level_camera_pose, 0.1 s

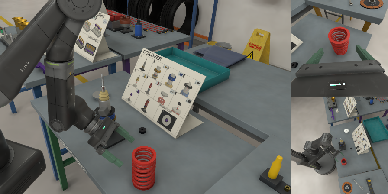R -58 594 615, 77 60 -21, -26 0 -96, 110. Base. Camera 724, 1 52 85, 100 -2 0
R486649404577560479474500404110 B500500500

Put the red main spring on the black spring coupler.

R489651403
